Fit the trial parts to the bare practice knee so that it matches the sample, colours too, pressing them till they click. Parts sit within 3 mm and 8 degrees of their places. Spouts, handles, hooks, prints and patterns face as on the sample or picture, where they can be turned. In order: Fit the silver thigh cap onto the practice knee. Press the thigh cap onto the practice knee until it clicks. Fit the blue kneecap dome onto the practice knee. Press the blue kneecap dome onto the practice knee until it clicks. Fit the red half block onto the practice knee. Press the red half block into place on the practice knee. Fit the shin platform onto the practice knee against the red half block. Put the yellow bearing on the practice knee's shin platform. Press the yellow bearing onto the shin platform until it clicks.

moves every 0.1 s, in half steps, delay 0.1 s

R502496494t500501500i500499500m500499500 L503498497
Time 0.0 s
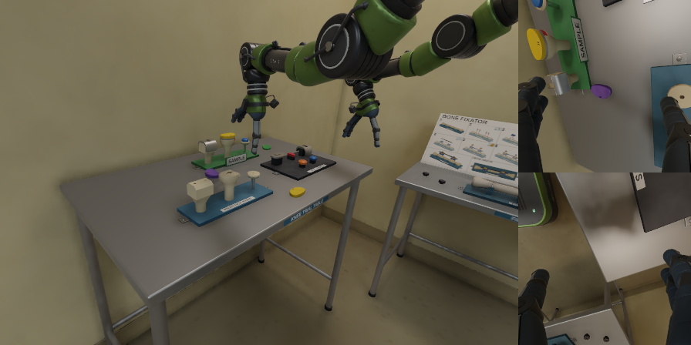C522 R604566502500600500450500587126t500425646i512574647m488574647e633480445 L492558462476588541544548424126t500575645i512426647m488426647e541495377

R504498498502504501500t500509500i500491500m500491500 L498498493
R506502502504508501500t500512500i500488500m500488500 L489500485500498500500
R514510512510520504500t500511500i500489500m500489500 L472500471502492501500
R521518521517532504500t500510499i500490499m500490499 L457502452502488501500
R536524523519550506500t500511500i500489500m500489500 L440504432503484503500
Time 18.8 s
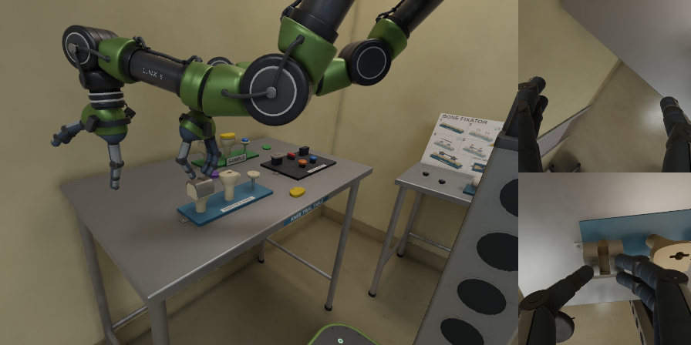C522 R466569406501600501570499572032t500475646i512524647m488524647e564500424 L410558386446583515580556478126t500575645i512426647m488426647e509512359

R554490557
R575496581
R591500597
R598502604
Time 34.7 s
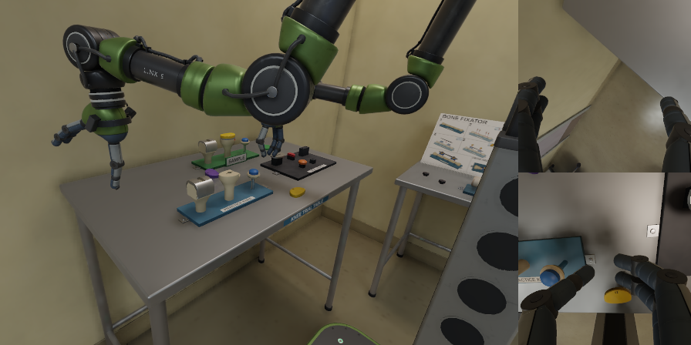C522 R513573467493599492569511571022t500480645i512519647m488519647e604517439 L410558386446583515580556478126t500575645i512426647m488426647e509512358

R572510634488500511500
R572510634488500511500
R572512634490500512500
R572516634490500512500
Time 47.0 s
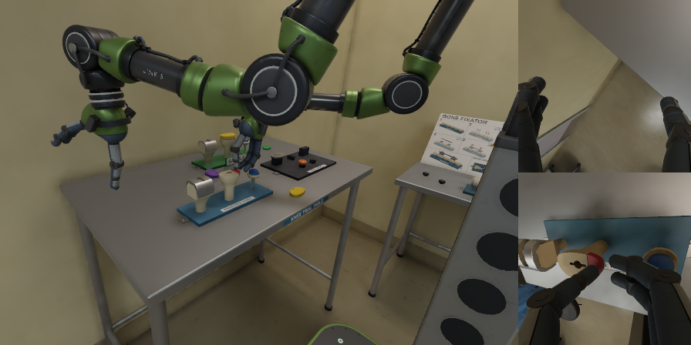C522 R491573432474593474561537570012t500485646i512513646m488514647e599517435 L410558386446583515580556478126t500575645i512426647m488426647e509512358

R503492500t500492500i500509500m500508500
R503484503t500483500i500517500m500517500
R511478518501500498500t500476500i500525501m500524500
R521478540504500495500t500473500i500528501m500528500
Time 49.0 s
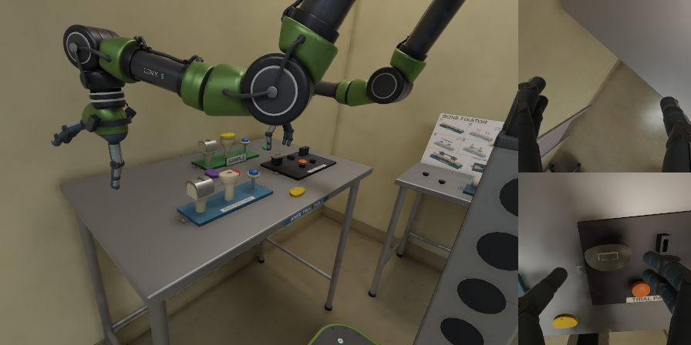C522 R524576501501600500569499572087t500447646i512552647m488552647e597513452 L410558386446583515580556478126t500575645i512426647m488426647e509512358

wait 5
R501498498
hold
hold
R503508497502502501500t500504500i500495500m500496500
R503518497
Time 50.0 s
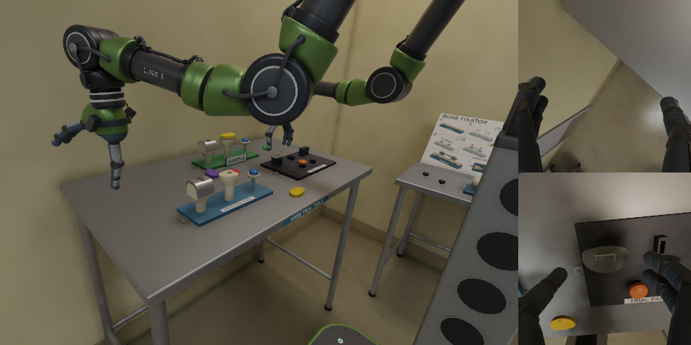C522 R523576501501600500569499572087t500447646i512552647m488552647e597513452 L410558386446583515580556478126t500575645i512426647m488426647e509512358

R504536498i500495500
R503548500t500504500i500495500m500496500
R503548500501500498500t500504500i500495500m500496500
R503538500t500504500i500495500m500496500
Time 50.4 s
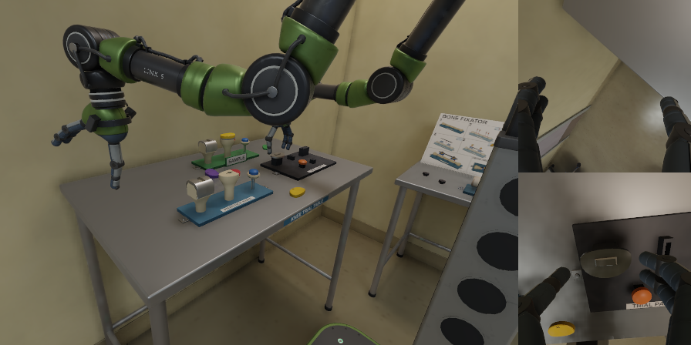C522 R524581501501600501570499572079t500451646i512547647m488548647e597513452 L410558386446583515580556478126t500575645i512426647m488426647e509512358

R501522498t500504500i500495500m500496500
Rt500504500i500495500m500496500
Rt500504500i500495500m500495500
Rt500505500i500501500m500495500
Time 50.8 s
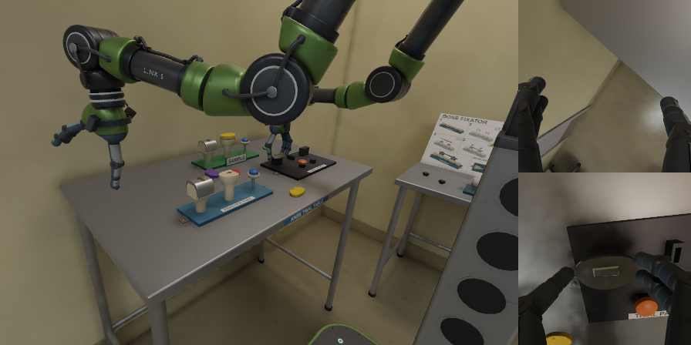C522 R523586501501600502570498572068t500457646i512541647m488543647e596512453 L410558386446583515580556478126t500575645i512426647m488426647e509512358

Rt500505500i500501500m500495500
Rt500500499m500495500
Rt500499500m500495500
Rt500510499i500492500m500493499
Rt500522496i500484498m500486497
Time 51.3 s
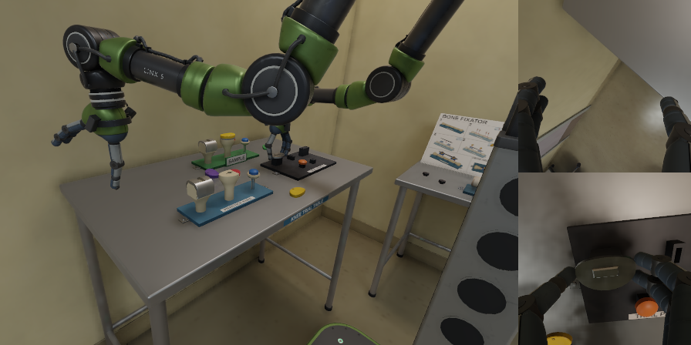C522 R523586501501600502569498572065t500458645i512542647m488538647e596512453 L410558386446583515580556478126t500575645i512426647m488426647e509512358

Rt500530492i500478496m500478495
Ri500478496
R503498500t500528492i500476495m500476494
Rm500476495
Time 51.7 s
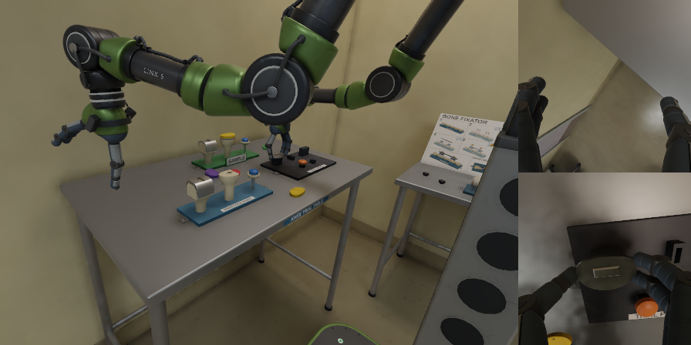C522 R523586501501600502569498572059t500463645i512540647m488537647e596513453 L410558386446583515580556478126t500575645i512426647m488426647e509512358

hold
R503492500
R503482500
R503460500
R501432498
R496420486
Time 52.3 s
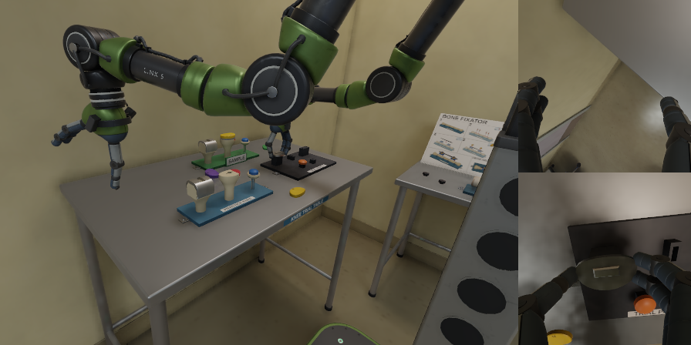C522 R524584501501600502569498572059t500463645i512540647m488537647e596513453 L410558386446583515580556478126t500575645i512426647m488426647e509512358

R485428463
R470444434
R454458407
R444466385
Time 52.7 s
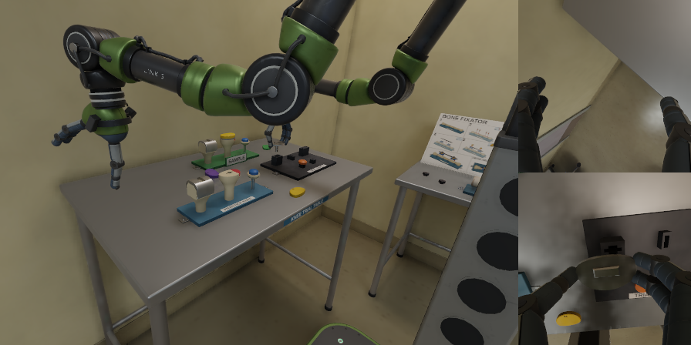C522 R521572496501600502570498572059t500463645i512540647m488537647e597514450 L410558386446583515580556478126t500575645i512426647m488426647e509512358

R437472374
R437474371
R437478371499502502500
R438480370
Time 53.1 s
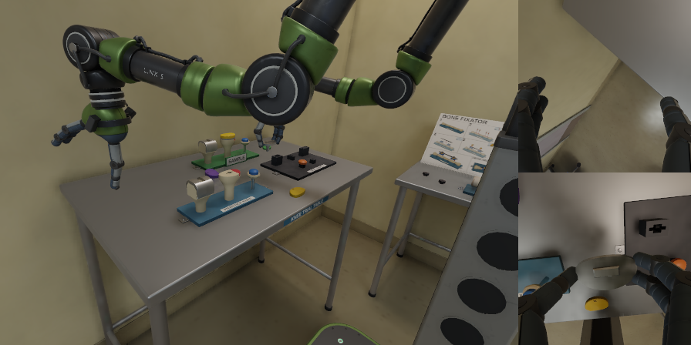C522 R511567477502600502570497572059t500463645i512540647m488537647e596515443 L410558386446583515580556478126t500575645i512426647m488426647e509512358

R438482370
R437484371
R437486371
R437490371
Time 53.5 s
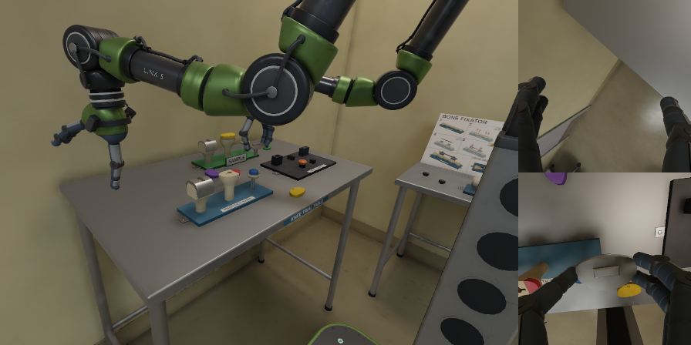C522 R499564453502600502570497571059t500463645i512540647m488537647e592514437 L410558386446583515580556478126t500575645i512426647m488426647e509512358

R436490370
R440496377
R447500390
R461506416
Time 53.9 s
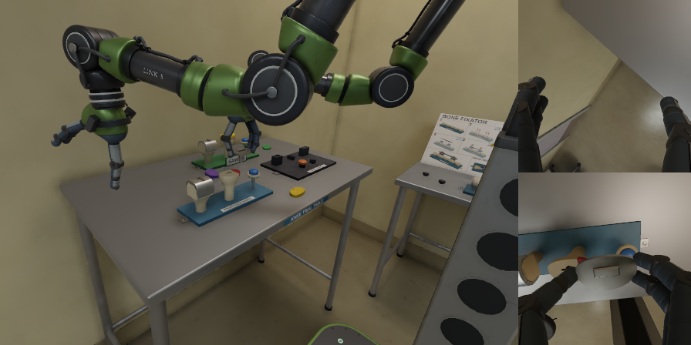C522 R489563434502600502570497571059t500463645i512540647m488537647e586513433 L410558386446583515580556478126t500575645i512426647m488426647e509512358

R476506448
R491506474
hold
hold
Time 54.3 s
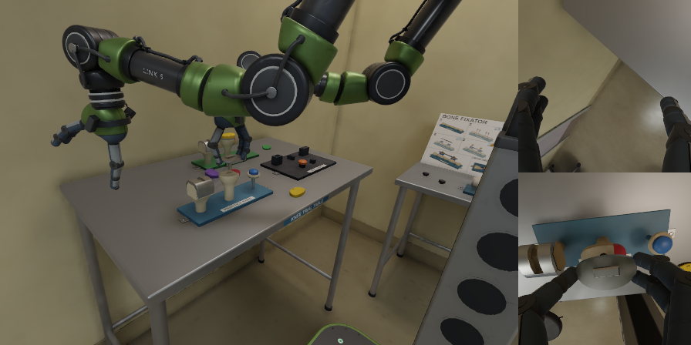C522 R483565423502600502570498571059t500463645i512540647m488537647e582511430 L410558386446583515580556478126t500575645i512426647m488426647e509512358

hold
hold
hold
R504502501
R503506503
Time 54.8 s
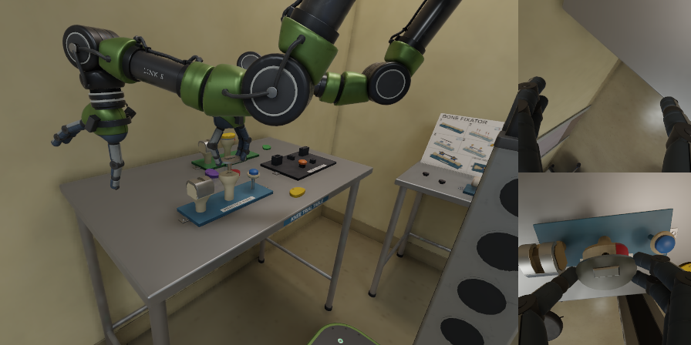C522 R483565423501600502570498571059t500463645i512540647m488537647e582511430 L410558386446583515580556478126t500575645i512426647m488426647e509512358

R503510503
R502510501
R503510500
R503512500
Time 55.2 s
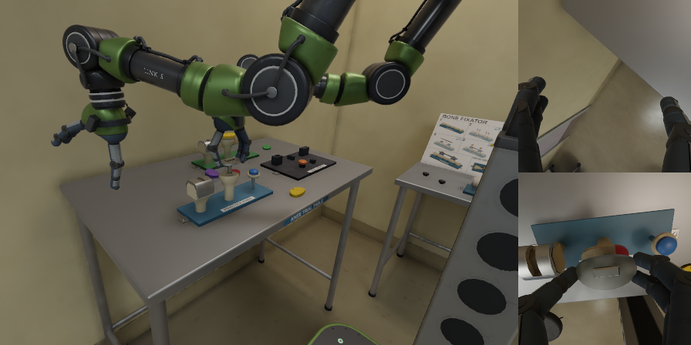C522 R483567423501600502570498571059t500463645i512540647m488537647e581511430 L410558386446583515580556478126t500575645i512426647m488426647e509512358

R504512498
R503512500
R503512500
R503512500
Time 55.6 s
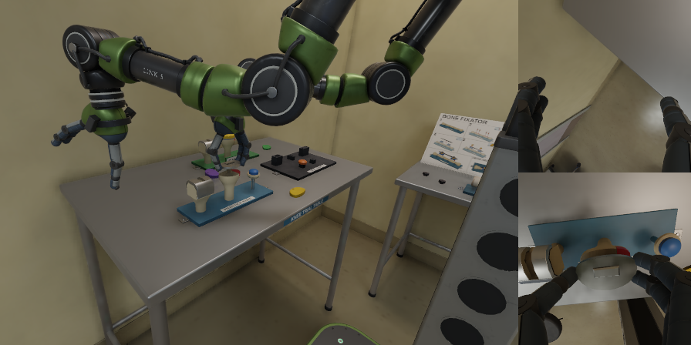C522 R483569423501600502570498571059t500463645i512540647m488537647e582511430 L410558386446583515580556478126t500575645i512426647m488426647e509512358

R503512500
R503512500
R503512500
R503510500
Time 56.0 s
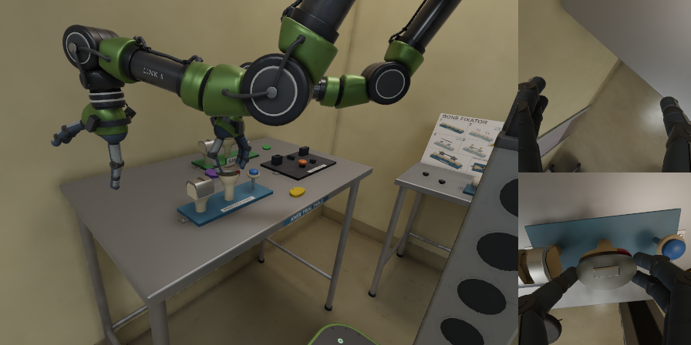C522 R483572423501600502570498571059t500463645i512540647m488537647e581511430 L410558386446583515580556478126t500575645i512426647m488426647e509512358

R503510500
R504512501
R504512501
R503512500
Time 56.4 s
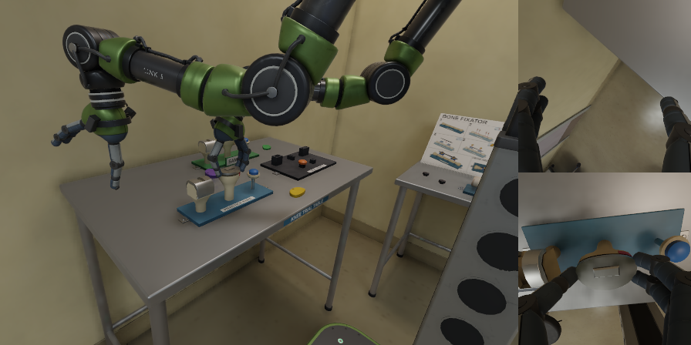C522 R483574423501600502570498571059t500463645i512540647m488537647e581511430 L410558386446583515580556478126t500575645i512426647m488426647e509512358

R503512500
R503514500
R504518501
R504522501
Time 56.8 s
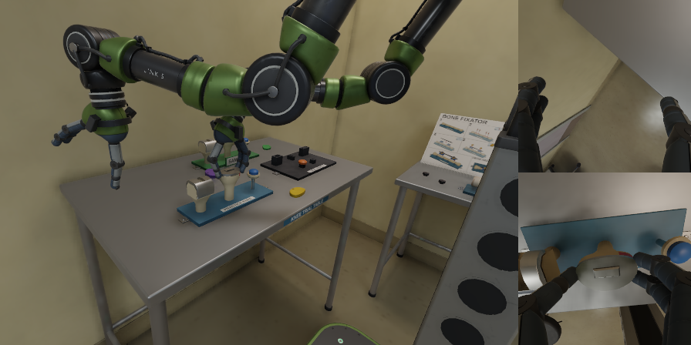C522 R483574423501600502570498571059t500463645i512540646m488537646e581510430 L410558386446583515580556478126t500575645i512426647m488426647e509512358

R504526501
R504530501i500476496m500477495
R502500501500500500500
hold
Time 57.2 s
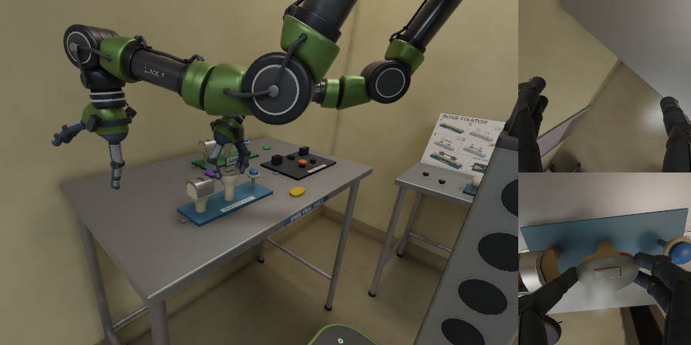C522 R483575423501600502570498571059t500464644i512541646m488538646e580510430 L410558386446583515580556478126t500575645i512426647m488426647e509512359

R503498503
hold
hold
hold
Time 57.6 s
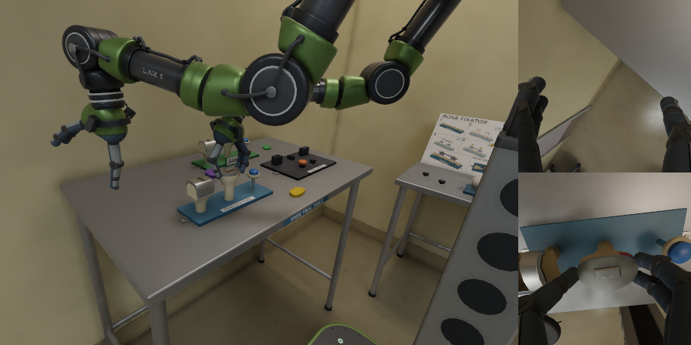C522 R483575423501600502570498571059t500464644i512541646m488538646e581510430 L410558386446583515580556478126t500575645i512426647m488426647e509512359

Rt500523495i500479497m500480497
R503498503t500510498i500491499m500492499
Rt500499500i500501500m500501500
Rt500498500i500502500m500502500
Rt500498500i500503500m500503500
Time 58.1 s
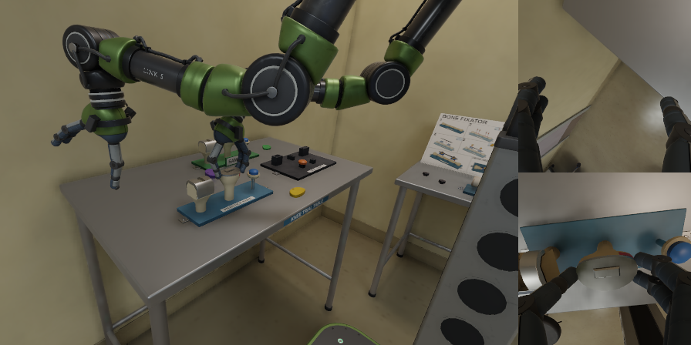C522 R483575423501600502570498571062t500461644i512542646m488539646e581510430 L410558386446583515580556478126t500575645i512426647m488426647e509512359

R503496500t500497500i500504500m500504500
R503488500t500492500i500506500m500507500
R504478501t500492500i500503500m500505500
R509464502t500495501i500501500
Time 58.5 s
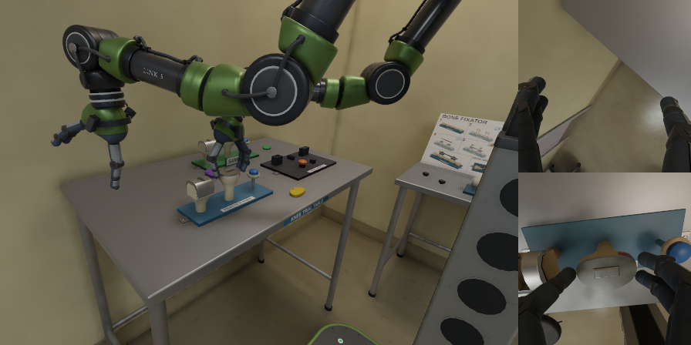C522 R483574423501600502570498571072t500456644i512546646m488544646e581511430 L410558386446583515580556478126t500575645i512426647m488426647e509512359

R517456504500498500500
R545460515500492500500
R573474526500486500500
R602494538499480502500
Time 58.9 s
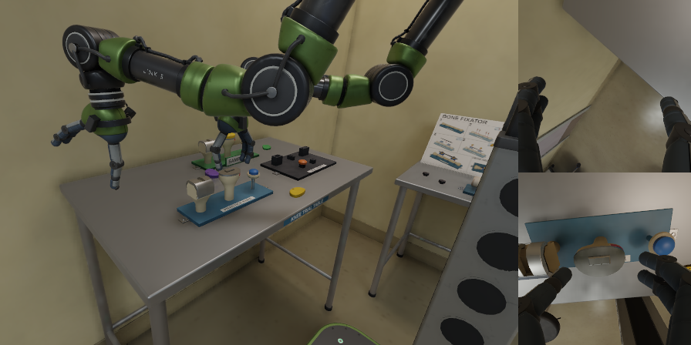C522 R488567425501600502568498574076t500453645i512547646m488546646e587513430 L410558386446583515580556478126t500575645i512426647m488426647e509512358

R618508544497478500500
R627522546497476500500
R627532546497476500500
R625540545497476500500
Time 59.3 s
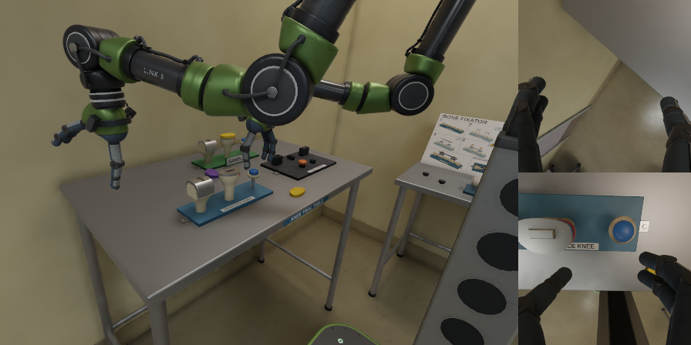C522 R508570433500600500557500582076t500453645i512547646m488546646e603518431 L410558386446583515580556478126t500575645i512426647m488426647e509512358

R622544545497476500500
R621552544499476502500
R615558542499476502500
R597560534499480502500
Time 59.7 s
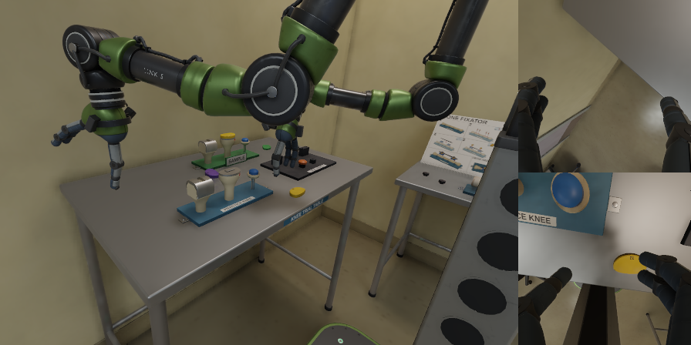C522 R527578440499600499546502589076t500453645i512547646m488546646e618520429 L410558386446583515580556478126t500575645i512426647m488426647e509512358

R576558526498486499500
R548546518498492499500
R525532508
R510516504
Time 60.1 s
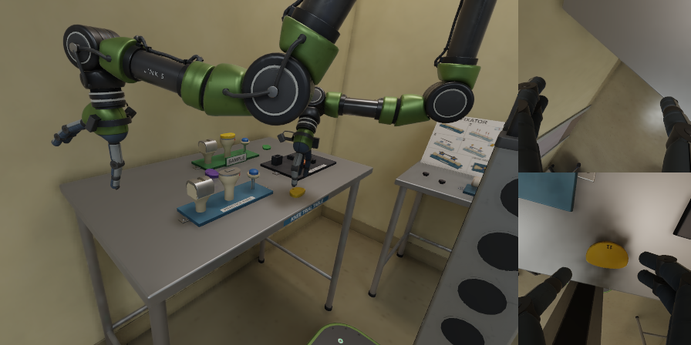C522 R537586443499600498540503592076t500453645i512547646m488546646e624520427 L410558386446583515580556478126t500575645i512426647m488426647e509512359

hold
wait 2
R501506498502498501500
R503516497503498500500
R501532496
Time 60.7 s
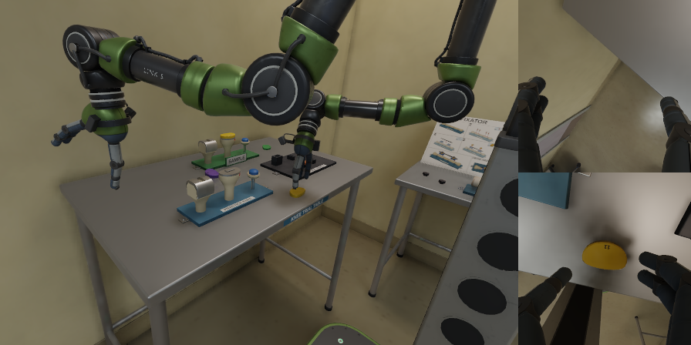C522 R537587443499600498540502592076t500453645i512547646m488546646e624520427 L410558386446583515580556478126t500575645i512426647m488426647e509512359

R503544497
R501544498
R503534500
R501520498 L503498500
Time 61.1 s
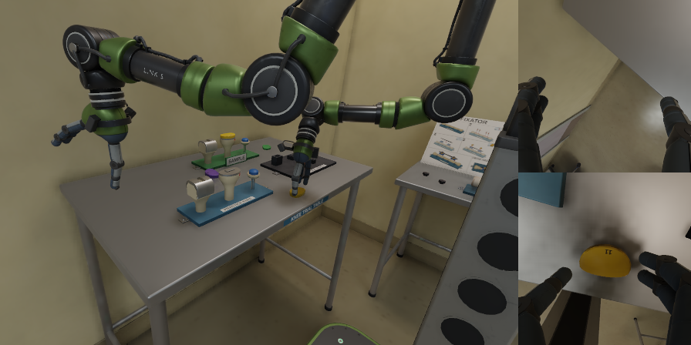C522 R537594443499600499539501592076t500453645i512547646m488546646e622520427 L410558386446583515580556478126t500575645i512426647m488426647e509512359

hold
hold
hold
R502498501t500505500i500495500m500495500
Ri500494500
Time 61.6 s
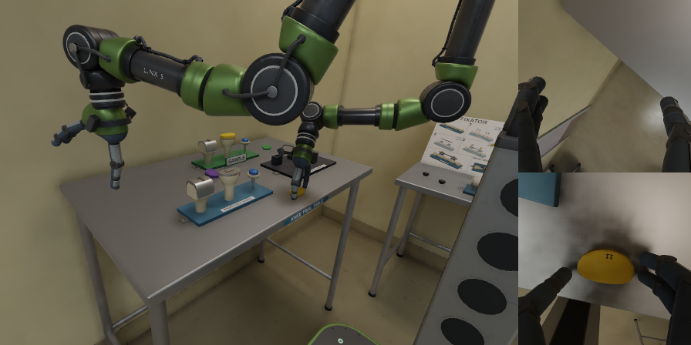C522 R537596443499600499539501592076t500453645i512547646m488546646e622520428 L410558386446583515580556478126t500575645i512426647m488426647e509512359

Rt500505500m500494500
Rt500505500i500495500m500495500
Rt500505500i500495500m500495500
Rt500505500i500495500m500495500
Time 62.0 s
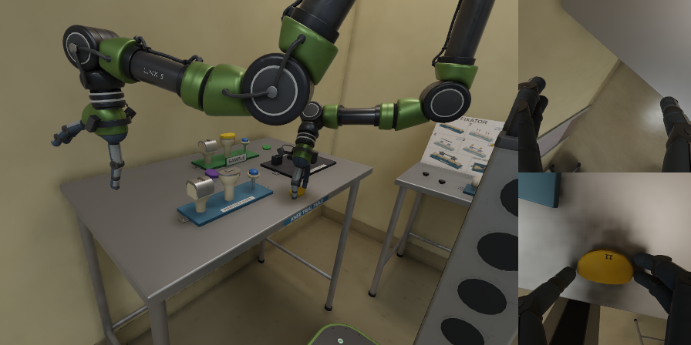C522 R537596443499600499539501592066t500458645i512541646m488541646e622520428 L410558386446583515580556478126t500575645i512426647m488426647e509512359

Rt500500501i500495500m500500501
R503500500t500499500i500495500
Ri500495500
hold
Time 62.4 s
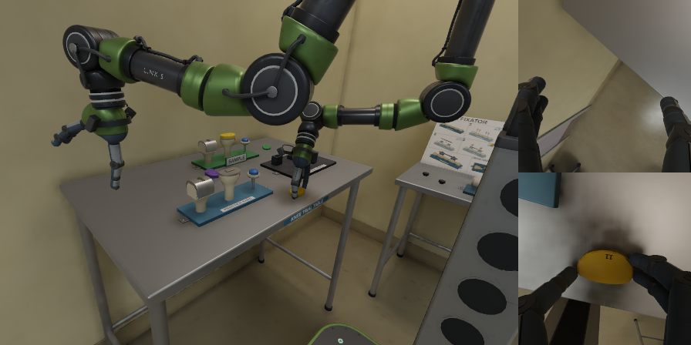C522 R537596443499600499539501592061t500459646i512535646m488540647e622520428 L410558386446583515580556478126t500575645i512426647m488426647e509512359

Rt500503499i500499500m500498499
Rt500506499i500499500m500496499
hold
Rt500505500i500497500
hold
Ri500496500
Rm500496500
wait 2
R503488500
R501474498500498500500
R493454496500484500500
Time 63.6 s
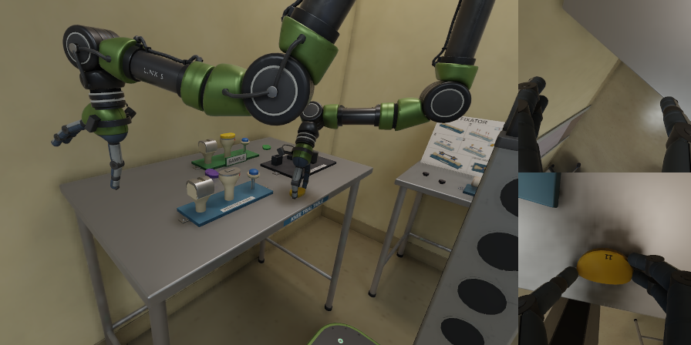C522 R537595443499600499539501592059t500460645i512534647m488539647e622520427 L410558386446583515580556478126t500575645i512426647m488426647e509512359

R482442493500468500500
R468436488500446503500
R458442485502430504500
R455450482505422512500
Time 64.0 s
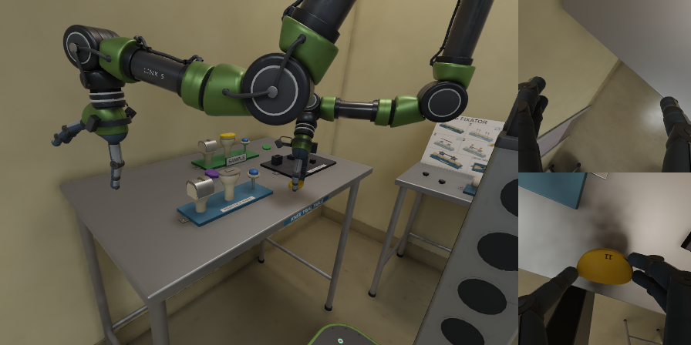C522 R534586442499600499520501598059t500460645i512534647m488539647e617519429 L410558386446583515580556478126t500575645i512426647m488426647e509512359

R456458480507420522500
R460464482509422532500
R462468483513424537500
R462472483517426539500
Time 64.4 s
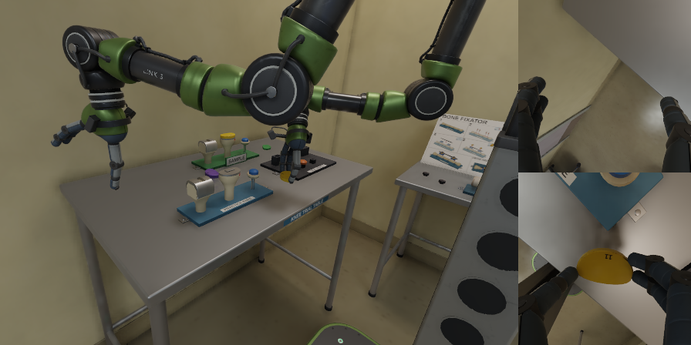C522 R526580439488599501481497598059t500460645i512534647m488539647e612519431 L410559386446583515580556478126t500575645i512426647m488426647e509512359

R460474482521426537500
R458476482525426532500
R456476480526426528500
R455476482530424523500
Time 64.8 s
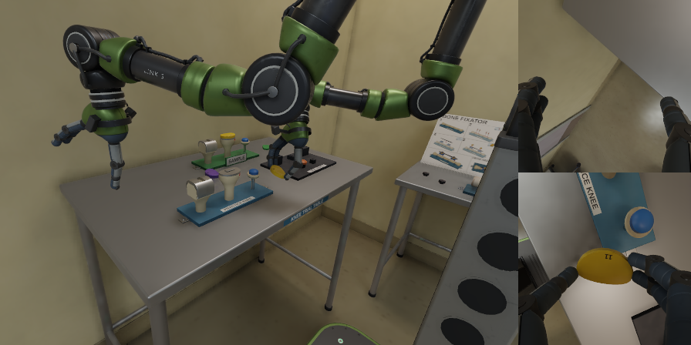C522 R519576437467595502444479580059t500460645i512534647m488539647e612519430 L410558386446583515580556478126t500575645i512426647m488426647e509512358

R453478481533424520500
R453478481537424516500
R453480481536424513500
R450478481537424509500
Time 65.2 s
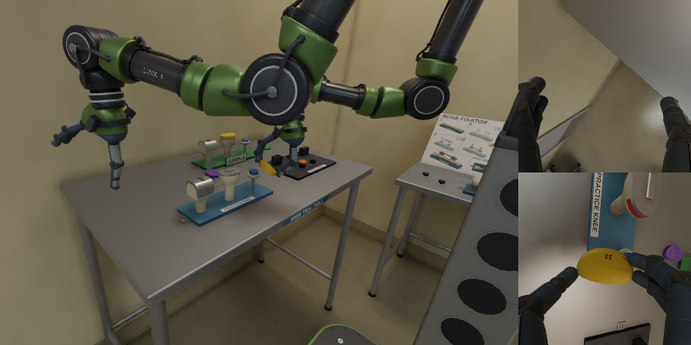C522 R511572434455589502420459545059t500460645i512534647m488539647e608519430 L410558386446583515580556478126t500575645i512426647m488426647e509512359

R450480481539424504500
R450480481540424500500
R452482479539424494500
R450484481539424489500
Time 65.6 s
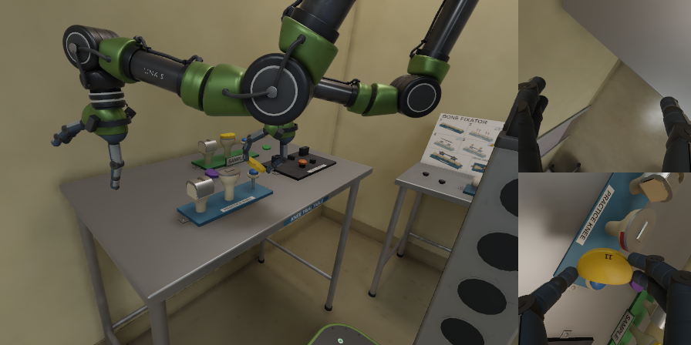C522 R502569431452588501412452498059t500460645i512534647m488539647e600517428 L410558386446583515580556478126t500575645i512426647m488426647e509512359

R450484481539424483500
R450486481534426476500
R452486482530428468500
R453488483524430460500
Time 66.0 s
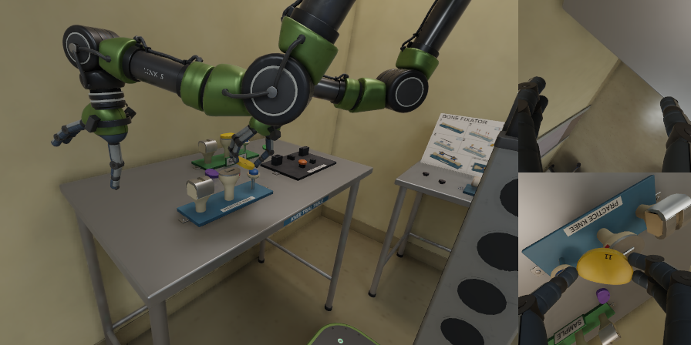C522 R493567427461592500422467446059t500460645i512534647m488539647e585512424 L410558386446583515580556478126t500575645i512426647m488426647e509512358

R456492483521434455500
R462496486515442452500
R468498488509450453500
R480502493506466463500
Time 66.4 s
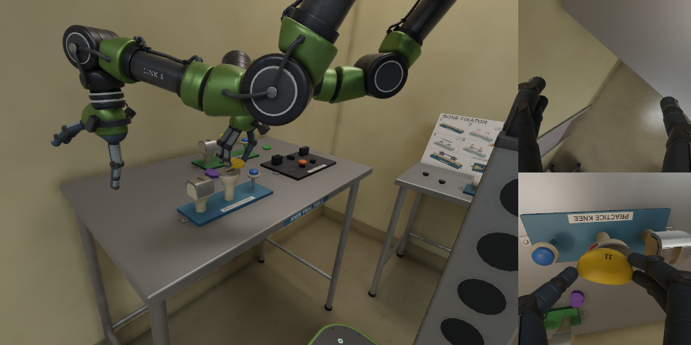C522 R486566425483598501440490421059t500460645i512534647m488539647e571505421 L410558386446583515580556478126t500575645i512426647m488426647e509512358

R490502496501478474500
R498502499501490487500
hold
hold
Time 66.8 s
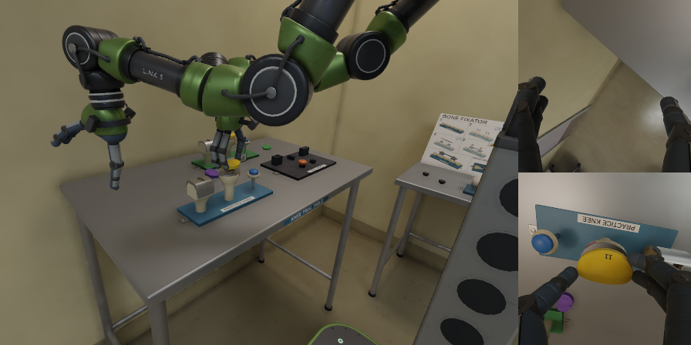C522 R483567424501600501453501412059t500460645i512534647m488539647e559496419 L410558386446583515580556478126t500575645i512426647m488426647e509512358

hold
hold
R503500500
R503504500497498500500
R503506500494496498500
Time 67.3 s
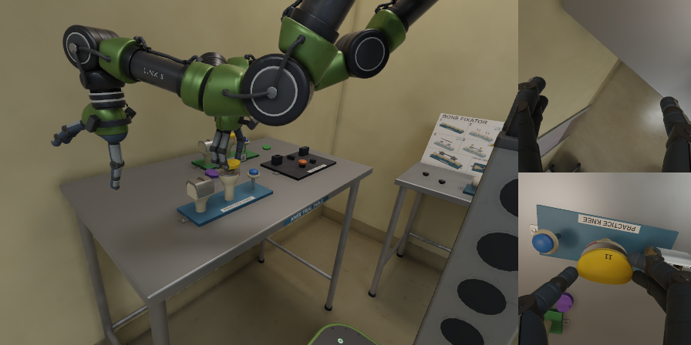C522 R483567424501600501453502412059t500460645i512534647m488539647e559495419 L410558386446583515580556478126t500575645i512426647m488426647e509512358

R506510500
R504510501
R503510500
R503510500
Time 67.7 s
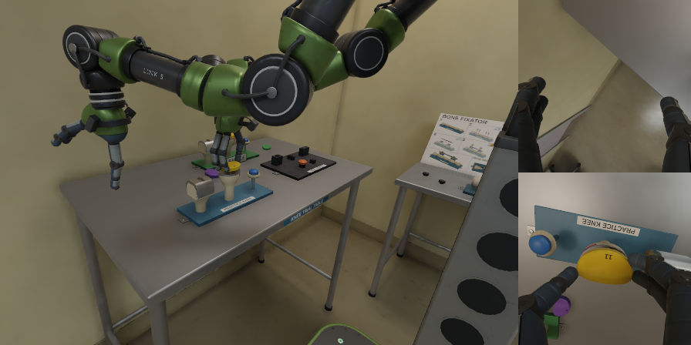C522 R483569424502600499454500411059t500460645i512534647m488539647e558495420 L410558386446583515580556478126t500575645i512426647m488426647e509512358

R503512500
R503512500
R503512500
R503512500
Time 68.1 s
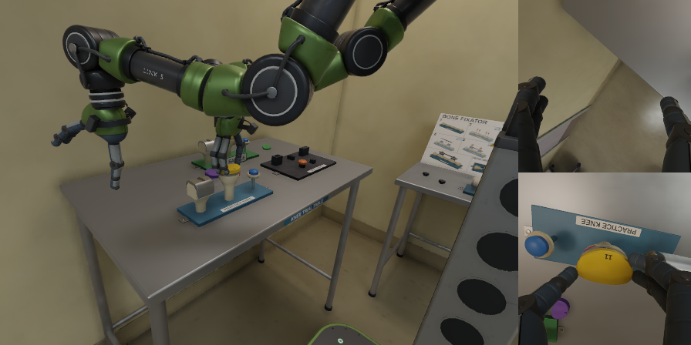C522 R483571424502600499454500411059t500460645i512534647m488539646e558494419 L410558386446583515580556478126t500575645i512426647m488426647e509512358

R504496501
hold
hold
hold
